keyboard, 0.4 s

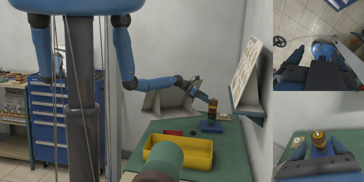R 457 545 1737, 86 50 -8, -10 0 -100, 80. L -554 562 1998, 0 100 0, 99 0 13, 94. Base. Camera 1568, 0 28 96, 100 -2 0

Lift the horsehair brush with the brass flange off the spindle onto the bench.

R> d6 f1 s1 l1 x5
